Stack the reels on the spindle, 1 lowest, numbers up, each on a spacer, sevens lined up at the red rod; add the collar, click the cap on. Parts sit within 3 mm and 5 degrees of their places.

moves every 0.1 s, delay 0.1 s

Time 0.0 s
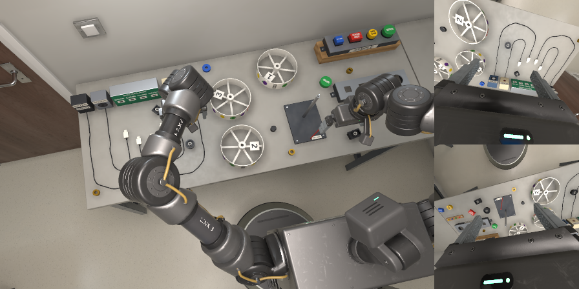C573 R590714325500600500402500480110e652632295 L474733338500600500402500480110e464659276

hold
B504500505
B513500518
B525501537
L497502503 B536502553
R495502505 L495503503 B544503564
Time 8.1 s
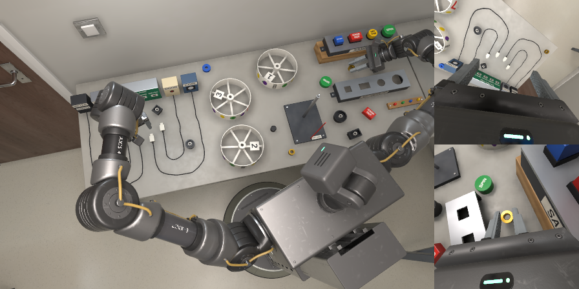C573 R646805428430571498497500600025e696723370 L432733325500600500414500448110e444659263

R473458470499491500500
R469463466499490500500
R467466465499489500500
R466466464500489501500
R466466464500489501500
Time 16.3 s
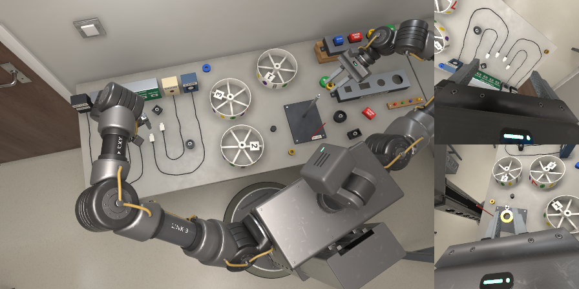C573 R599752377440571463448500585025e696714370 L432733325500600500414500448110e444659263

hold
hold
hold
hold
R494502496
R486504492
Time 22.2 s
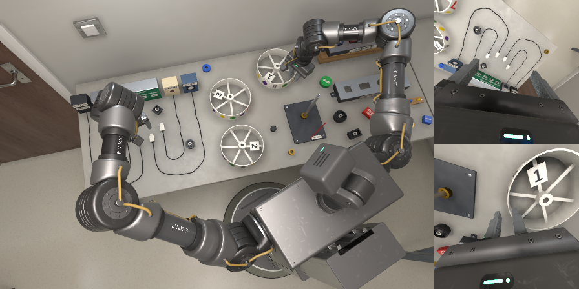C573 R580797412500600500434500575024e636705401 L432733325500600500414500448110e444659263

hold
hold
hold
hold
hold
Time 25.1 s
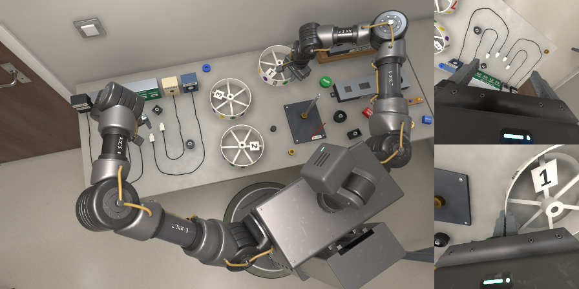C573 R579801412500600500444500583002e634707402 L432733325500600500414500448110e444659263

R499451490500529500500e504462491
R499456487500529500500e503463489
R498457486501529500500e503466489
R499460484501528500500e502464487
R499461482500528500500e502466486
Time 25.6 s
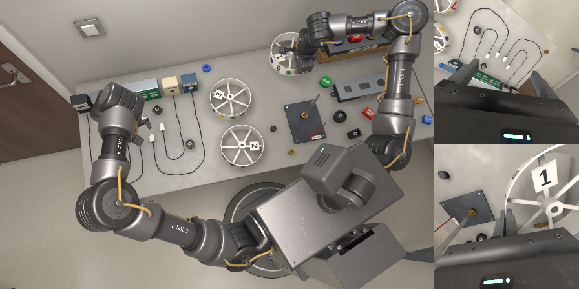C573 R579778408500600500489500599002e636690398 L432733325500600500414500448110e444659263

R499462481500529500500e502468485
R498463480500529500500e502469484
R498463480500529500500e502471484
R498465480500529500500e502474485
R498467479500529500500e502473483
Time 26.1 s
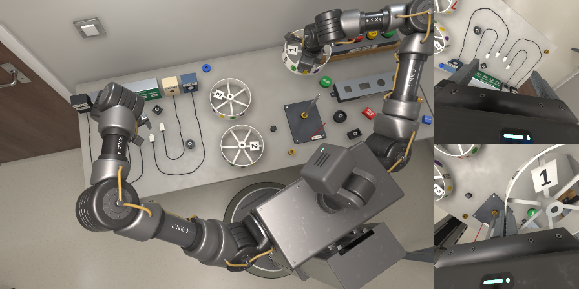C573 R578760399500600500536500593002e637674390 L432733325500600500414500448110e444659263

R498470479500528500500e501474483
R498474478500528500500e501479485
R498478477500529500500e501485488
R498482477500529500500
R498486477500529500500
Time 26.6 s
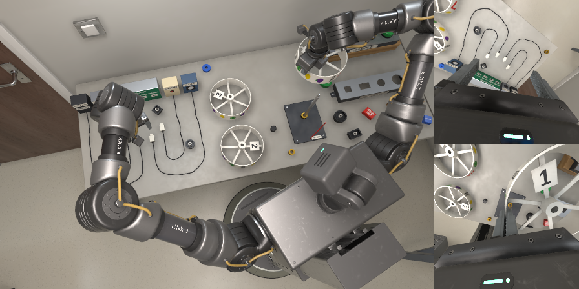C573 R577746388500600500576500565002e638664383 L432733325500600500414500448110e444659263

R498492476500529500500
R498498476500529499500
R498505475500528499500
R498509477500525500500e494498500
R499510482500519500500
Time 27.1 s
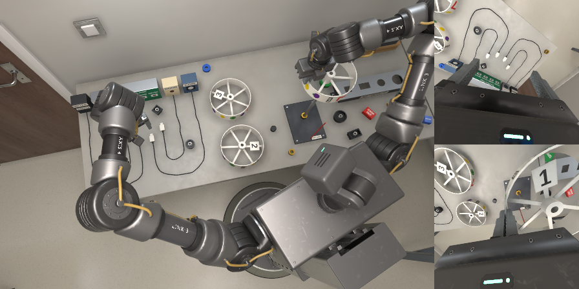C573 R576743376500600500597500522002e637661381 L432733325500600500414500448110e444659263

R500508488499513500500
R500505493
hold
hold
hold
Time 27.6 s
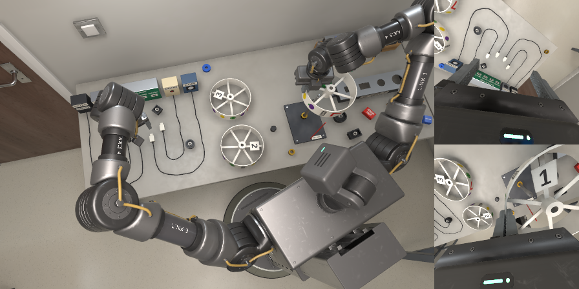C573 R576746371500600500600500503002e636661382 L432733325500600500414500448110e444659263

hold
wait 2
R494503503
R488507505500500499500
R486510505
R489511503
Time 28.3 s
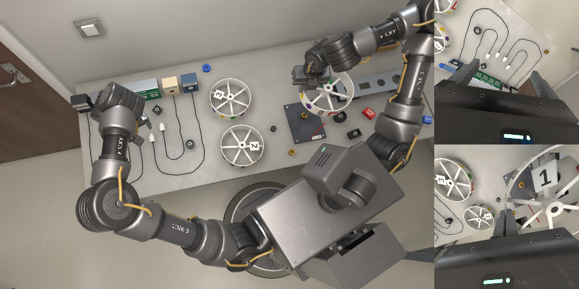C573 R573748372500600500600500503002e633662383 L432732325500600500414500448110e444659263

R495511501
R499511500
R501511500
R501511500
R500511500
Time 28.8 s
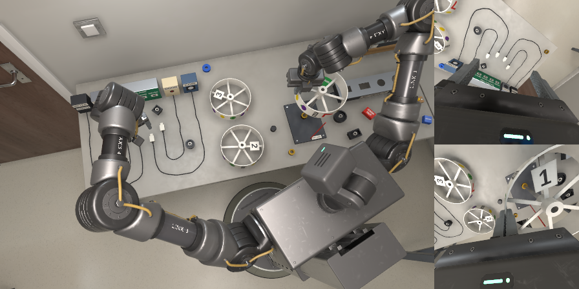C573 R571754373500600500600500503002e629665385 L432733325500600500414500448110e444659263

R500509500
hold
hold
hold
hold
hold
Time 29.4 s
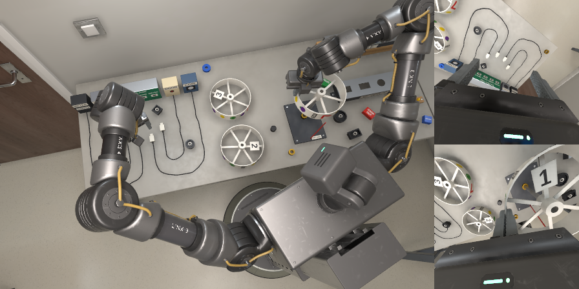C573 R571757373500600500600500503002e628667387 L432733325500600500414500448110e444659263

R500509500
R500520500e492509506
R500534500e488518512
R500541500e485524514
R500546500e483530517
R500547500e483532516
